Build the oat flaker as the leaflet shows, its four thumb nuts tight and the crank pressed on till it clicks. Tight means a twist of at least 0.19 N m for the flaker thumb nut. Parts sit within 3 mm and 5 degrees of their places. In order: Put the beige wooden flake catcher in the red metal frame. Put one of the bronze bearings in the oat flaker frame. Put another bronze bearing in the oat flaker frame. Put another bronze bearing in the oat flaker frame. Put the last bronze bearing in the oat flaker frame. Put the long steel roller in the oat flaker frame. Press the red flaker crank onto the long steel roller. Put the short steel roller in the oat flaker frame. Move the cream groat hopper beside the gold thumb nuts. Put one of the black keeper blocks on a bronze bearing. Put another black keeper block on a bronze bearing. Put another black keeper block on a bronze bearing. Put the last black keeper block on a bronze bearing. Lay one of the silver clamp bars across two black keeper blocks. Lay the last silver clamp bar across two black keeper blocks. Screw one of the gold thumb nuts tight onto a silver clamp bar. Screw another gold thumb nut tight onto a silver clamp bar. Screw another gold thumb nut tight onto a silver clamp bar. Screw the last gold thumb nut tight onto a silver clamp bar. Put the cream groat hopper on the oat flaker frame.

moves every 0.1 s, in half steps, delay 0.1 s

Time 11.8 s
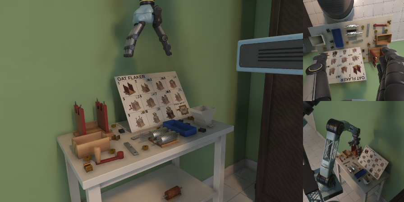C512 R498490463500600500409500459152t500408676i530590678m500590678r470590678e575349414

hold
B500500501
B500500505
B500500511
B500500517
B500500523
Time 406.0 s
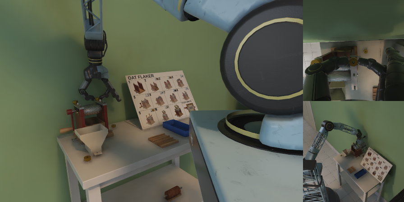C512 R431544490489598519587500549027t500473658i530605672m500524660r470607671e472418382

R500498500t500499500i500514489m500501500r500514489
Rt500501500i500509492r500510492
Ri500506495r500508493
R500500500
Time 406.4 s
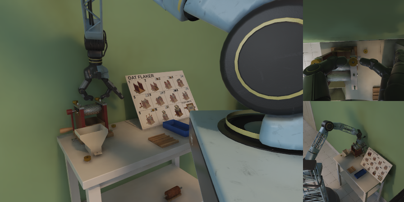C512 R431544490489598519587500549032t500471658i530621659m500527660r470622659e472418382

Rr500503497
R500492500
R500476500r500504496
R504462488
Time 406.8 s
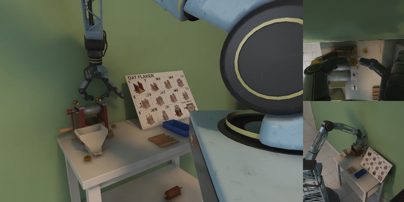C512 R431542490489598519587500549032t500472658i530625657m500527660r470622660e472417381

R510458470499502498500r500504496
R519470442499506498500t500499500
R526492412496512498500
R530506391493516497500
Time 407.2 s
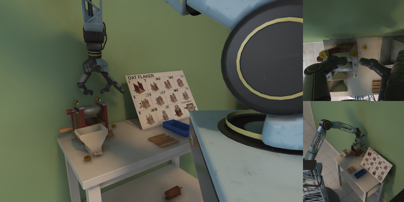C512 R434536481490598519589500546032t500471658i530625657m500527660r470622660e475409371

R531514385492516495500
R530518386492518495500
R526522388490520495500
R522526386490522495500
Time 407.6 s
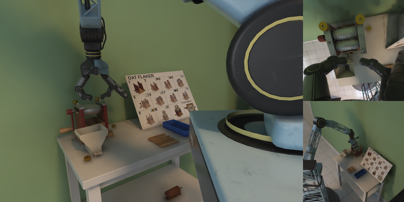C512 R440539456494599515594501534032t500471658i530625657m500527660r470622660e477401357

R521530387490522495500
R514536388489522497500
R511544391489522497500
R505554396489520497500
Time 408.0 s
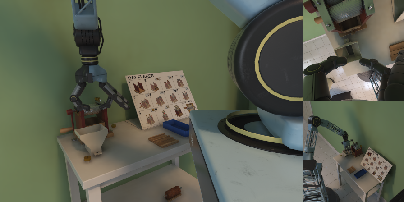C512 R445548428498600507599501515032t500471658i530625657m500527660r470622660e476398346

R496564404491518496500
R491578426492516498500
R484590454493514500500
R487584478493510500500
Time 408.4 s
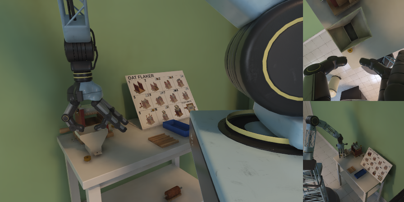C512 R443564412500600502600500502032t500471658i530625657m500527660r470622660e468404344

R489566497496506500500
R495540503498504501500
R498518504
R498506501
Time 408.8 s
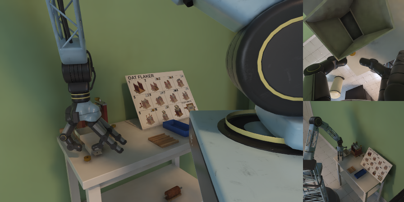C512 R441575411500600500600500499032t500471658i530625657m500527660r470622660e462410349

hold
R501500502
hold
R500500500
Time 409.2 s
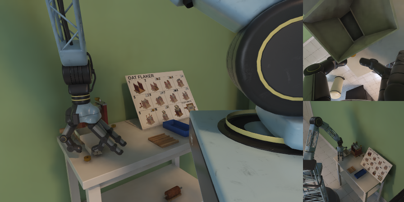C512 R441575411500600500600500499032t500471658i530625657m500527660r470622660e462410349

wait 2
R499516503
R499530505500502500500
R497534507
R496528505
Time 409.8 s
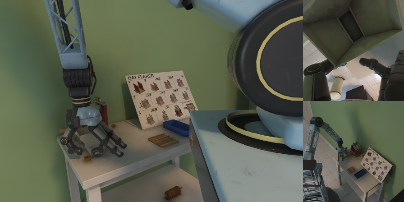C512 R441580412500600500600500498032t500471658i530625657m500527660r470622660e460413352

R499522505
R500516504t500502500m500498500r500503497
R498510501t500505500m500495500
R497504499
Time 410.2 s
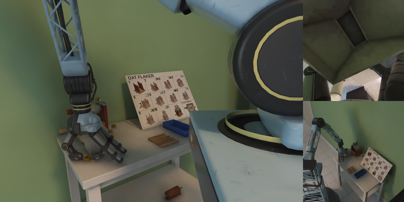C512 R440584413500600500600500498031t500471658i530625657m500526660r470621660e458416355

R500502500t500504500m500495500
Rt500503500m500495500
Rt500503500m500495500
Rt500499499m500499499
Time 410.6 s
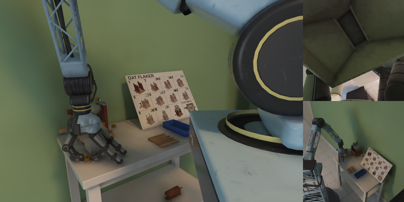C512 R440584413500600500600500498021t500476658i530625657m500520660r470621660e458416355

Rt500501498i500498502m500496497r500501499
Rt500503498i500493506m500493496r500497502
Rt500504498i500491508r500493505
Rt500505498i500491507m500492497r500492507
Ri500491507r500492506
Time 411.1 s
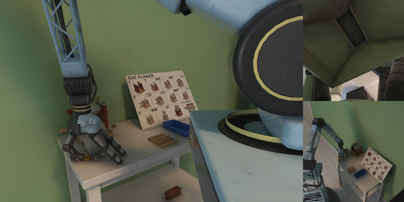C512 R441584413501600500600499498020t500475657i530619662m500519659r470617664e458416354

Rt500505498i500492506r500493505
R497500499i500493505r500493505
R500486496t500505498i500493505r500492505
R502468492500498504500m500492497r500492505
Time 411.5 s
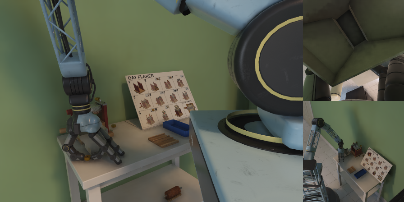C512 R441582413502600500600498498019t500476657i530610669m500519659r470611668e458416353

R506456487500488504500r500494504
R511452484499474503500t500503499m500495498r500493504
R514448480500460500500m500496499r500495503
R517448478500448500500m500495498r500497501
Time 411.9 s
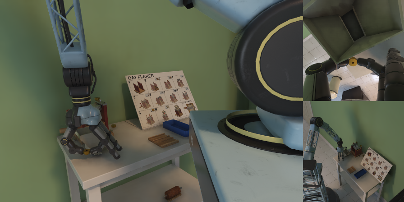C512 R442574410500600500599500512020t500476657i530606671m500519660r470604673e466406349

R517450478500440500500t500504499m500493497r500498501
R520452483499438498500m500492496r500497501
R515454486499438498500t500505498m500491496r500496502
R512456488499438498500
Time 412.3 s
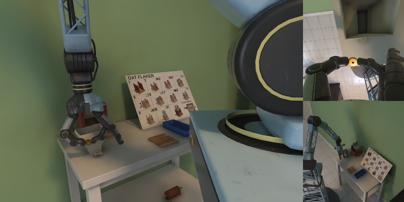C512 R446562405500600501580500560019t500476657i530606671m500519660r470599674e478397347

R510456497500438500500t500506498r500496502
R507456500500438500500r500497501
R505458504499440498500
R500462507499440498500
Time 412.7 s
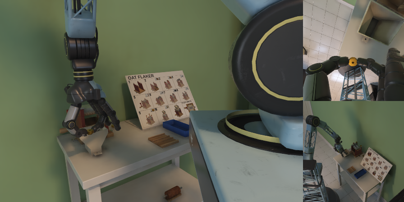C512 R448552405500600501544499590019t500476657i530606671m500519660r470595676e488390347

R497464514499438498500
R494466518499438498500
R492470521500440500500
R491472524498440501500
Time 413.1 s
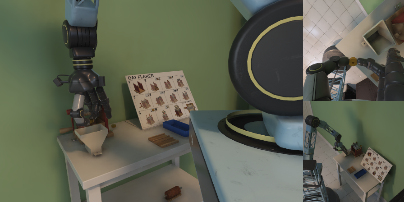C512 R447545408501600501503499600019t500476657i530606671m500519660r470595676e495388349

R489474525497438499500
R488478526500438500500
R486480527500440500500
R486482527500440500500
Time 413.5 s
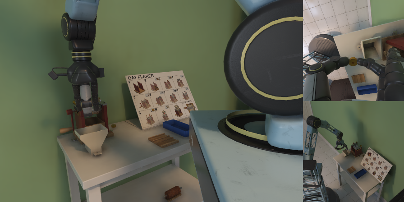C512 R444539414500600500452500588019t500476657i530606671m500519660r470595676e498387354

R485484530500440500500
R484486531500438500500
R484486531500438500500
R484488531500440500500
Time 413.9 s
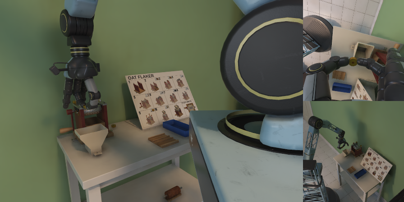C512 R441536421501600500417500556019t500476657i530606671m500519660r470595676e500388359

R484490531500440500500
R484492531500438500500
R482492532501438502500
R481492535501438502500e510510536
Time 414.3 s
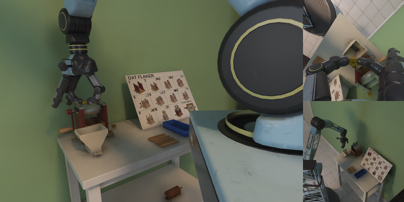C512 R438535427500600500402500518019t500476657i530606671m500519660r470595676e500391366

R481492535500440500500
R480494536500440500500
R480496536501438502500
R480496536501438502500
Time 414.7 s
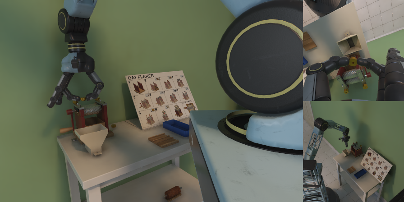C512 R433533436500600500406500465019t500476657i530606671m500519660r470595676e501394374

R477498540502438499500
R474500542502440499500
R475502543500440500500
R474504546501438502500
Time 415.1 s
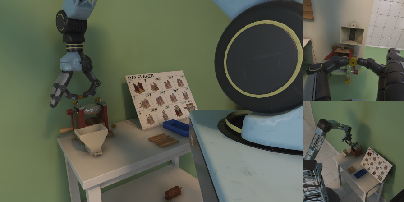C512 R427533445500600500433501426019t500476657i530606671m500519660r470595676e501399383

R471508548501440502500
R471514545500446500500
R478522534500460500500
R489526521501476502500
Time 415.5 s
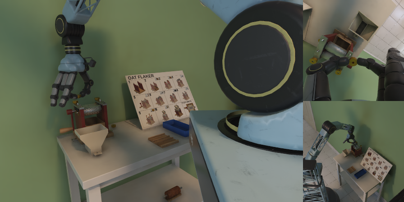C512 R422535453500600500465500406019t500476657i530606671m500519660r470595676e499407393

R495518508501488502500
R498508501
R498502501503498501500t500503499m500493497r500499500
Rt500502500i500503498m500495498r500502499
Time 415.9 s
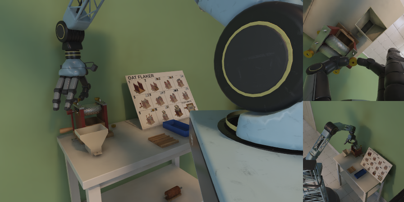C512 R421539455500600501473501404019t500476657i530606671m500519660r470595676e499408395

R500500500500500500500i500505497r500505498
Ri500506496r500507497
R500500500r500506497
hold
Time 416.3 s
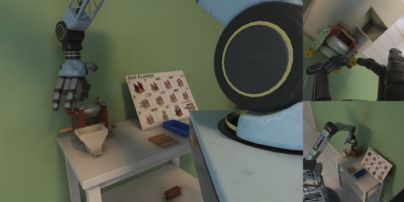C512 R421539456500600501473501404020t500476658i530611668m500519660r470601673e499408395

Ri500502498r500504498
hold
R502500499
R511504496
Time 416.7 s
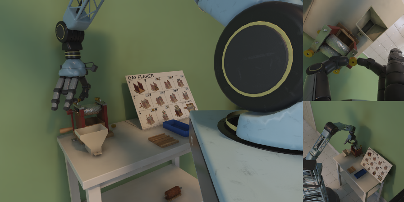C512 R421539455500600501473501404020t500476658i530609670m500519660r470605672e499408395

R519506493
R516504495
hold
hold
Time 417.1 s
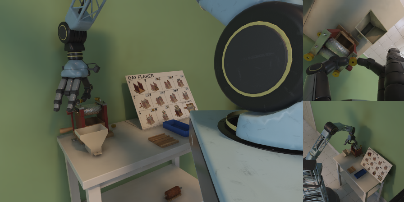C512 R424540454500600501473501404020t500476658i530608670m500519660r470605671e500407394

hold
R500500500
R500504500
R500506500
R500508500500498500500
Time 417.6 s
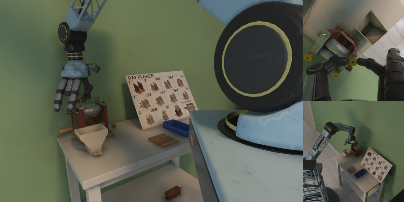C512 R424541455500600501473501404020t500476658i530608671m500519660r470605671e500408395

R500508500
R500508500
R500506500
R500506500
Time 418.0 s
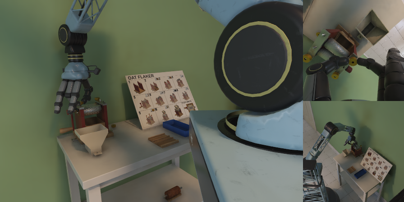C512 R424542455500600501474501403020t500476658i530608671m500519660r470605671e500408395

R500508500
R500508500
R502506499
R500500500t500504498
